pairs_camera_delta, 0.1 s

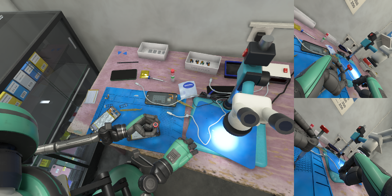R 158 183 624, 61 6 79, 46 -84 -29, 0, tips 13 40 123, 21 48 125, 4 50 125, -12 51 122, -28 53 109. L 51 127 639, 92 33 -21, -39 81 -43, 0, tips 18 -38 106, 19 -54 107, 7 -45 63, -10 -43 56, -22 -41 51. Camera 694, -15 -52 -84

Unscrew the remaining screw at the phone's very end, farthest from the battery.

R: position x=+0 y=+0 z=+0 grip=+1 thumb thumb_x=+2 thumb_y=+3 thumb_z=+0 index index_x=+1 index_y=+3 index_z=+0 middle middle_x=+0 middle_y=+0 middle_z=+0 ring ring_x=+0 ring_y=+0 ring_z=+0 little little_x=+0 little_y=+1 little_z=+0 | L: position x=+0 y=+0 z=+4 rotation rx=-1.3 ry=-3.7 rz=-5.8 thumb thumb_x=+1 thumb_y=-16 thumb_z=-9 index index_x=+3 index_y=+15 index_z=-10 middle middle_x=+0 middle_y=+0 middle_z=+0 ring ring_x=+0 ring_y=+0 ring_z=+0 little little_x=+1 little_y=+0 little_z=+1
